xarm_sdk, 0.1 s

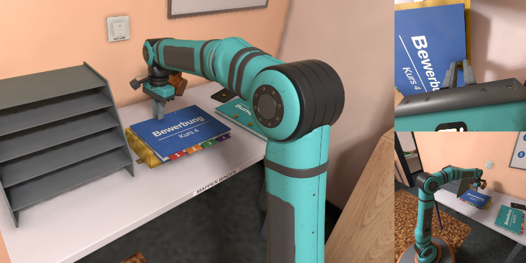R 762 -187 97, 0 1 -100, 100 4 0, 15. Base. Camera 60 382 641, 56 -62 -56, -70 -70 8
arm.set_servo_cartesian([762.3, -187.2, 96.8, 179.9, -0.3, 92.3])
arm.set_gripper_position(115)
base.move(0.0, 0.0, 0.0)

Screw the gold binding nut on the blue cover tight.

arm.set_servo_cartesian([762.0, -187.7, 96.4, 180.2, -0.2, 52.9])
arm.set_gripper_position(85)
